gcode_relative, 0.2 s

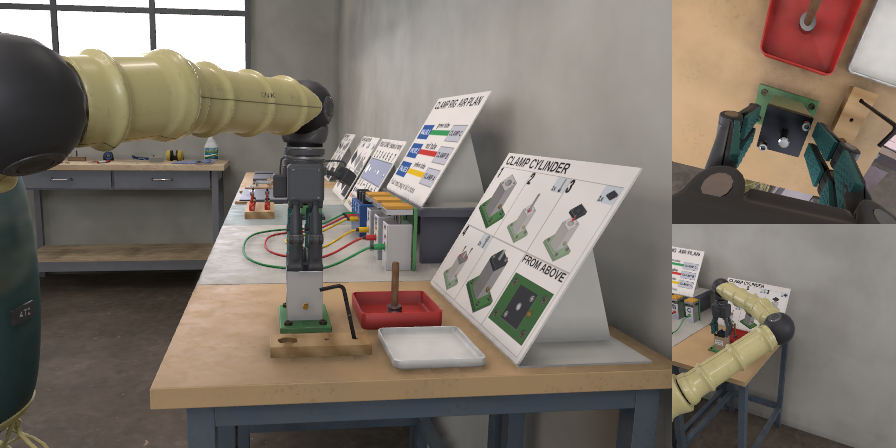R 676 9 110, -1 0 -100, 21 -98 0, 68. Camera 810 -923 315, -9 98 -16, 100 9 1

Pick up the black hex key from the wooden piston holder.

G91 G1 X0.5 Y-1.8 Z16.0
